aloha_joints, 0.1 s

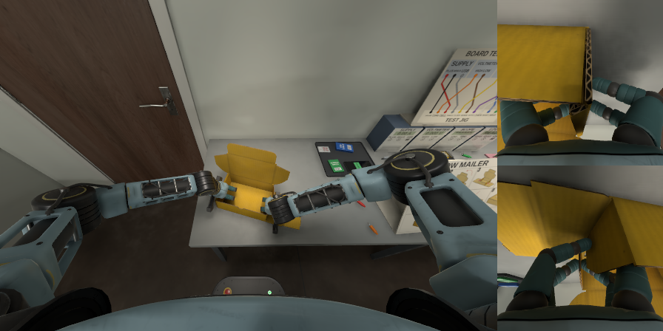R joints 77 27 -126 108 30 -64 26, 429 -105 796, 47 -4 -88, 10 99 1, 0, tips 19 8 121, 19 21 130, -19 7 124, -19 -7 124. L joints 56 37 -95 92 42 -50 -34, 496 109 784, 36 -17 -92, 29 95 -6, 17, tips 19 20 108, 19 -14 105, -19 -12 107, -19 20 108. Torso joints 760. Base. Head 0 52. Camera 127 0 1453, 62 0 -79, 0 -100 0
[0.983, 0.649, -1.650, 1.609, 0.733, -0.868, -0.601, 0.15, 0.019, 0.020, 0.108, 0.019, -0.014, 0.105, -0.019, -0.012, 0.107, -0.019, 0.020, 0.108, 1.342, 0.469, -2.207, 1.877, 0.524, -1.110, 0.453, 0.00, 0.019, 0.008, 0.121, 0.019, 0.021, 0.130, -0.019, 0.007, 0.124, -0.019, -0.007, 0.124, 0.760, 0.000, 0.000, 0.000, 0.001, 0.906]

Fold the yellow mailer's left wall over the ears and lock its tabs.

[1.025, 0.624, -1.634, 1.509, 1.059, -0.887, -0.837, 0.14, 0.019, 0.020, 0.108, 0.019, -0.012, 0.103, -0.019, -0.012, 0.106, -0.019, 0.020, 0.108, 1.334, 0.457, -2.212, 1.857, 0.524, -1.113, 0.450, 0.00, 0.018, 0.019, 0.113, 0.019, 0.000, 0.122, -0.019, -0.003, 0.119, -0.019, 0.003, 0.119, 0.760, 0.000, 0.000, 0.000, 0.003, 0.906]
